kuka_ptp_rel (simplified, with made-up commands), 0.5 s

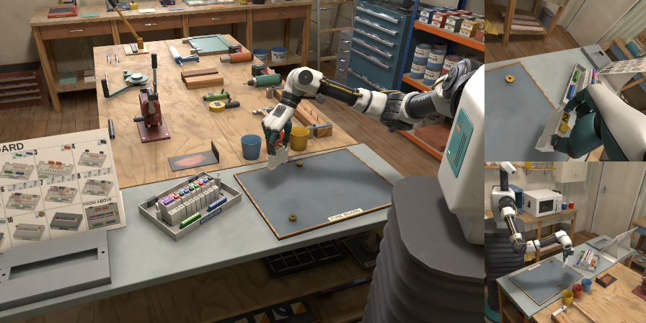R joints 16 52 97 82 -85 -46, 446 -402 162, -1 0 -100, 57 82 0, 25, tips 16 19 124, 15 73 125, 7 45 63, -10 43 56, -22 41 51. Torso joints 454. Base. Camera 335 713 812, 17 -83 -53, -98 -20 -1

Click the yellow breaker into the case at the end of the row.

PTP_REL {A1 7.55, A2 -18.49, A3 -1.07, A4 -35.23, A5 0.65, A6 29.18}
GRIP(9.9)
